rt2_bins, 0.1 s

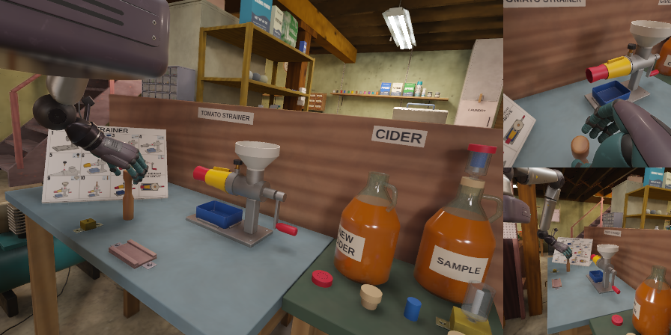R 390 357 904, 41 41 -82, 71 -71 0, 38, tips 15 21 124, 21 73 125, 4 74 125, -12 74 122, -28 76 110. Camera -37 -335 1110, 82 53 -21, 56 -82 9

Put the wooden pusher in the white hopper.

0 128 128 128 128 128 128 176 128 134 127 128 125 128 128 126 128 128 128 128 128 128 128
